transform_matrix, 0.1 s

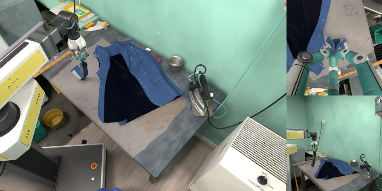R 279 452 1075, 0 -1 -100, -98 22 -1, 0, tips 0 -10 146, 5 6 145, -5 0 142. Camera 568 -354 1840, 5 56 -83, 100 -7 1
matrix: -0.219 -0.976 0.004 0.279 -0.976 0.219 -0.007 0.452 0.006 -0.006 -1.000 1.075; gripper: 0.000; thumb: 0.000 -0.010 0.146; index: 0.005 0.006 0.145; middle: -0.005 0.000 0.142

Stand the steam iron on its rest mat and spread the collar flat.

matrix: -0.219 -0.976 0.004 0.279 -0.976 0.219 -0.007 0.452 0.006 -0.006 -1.000 1.067; gripper: 0.001; thumb: 0.000 -0.003 0.143; index: -0.002 -0.001 0.140; middle: 0.000 0.001 0.140
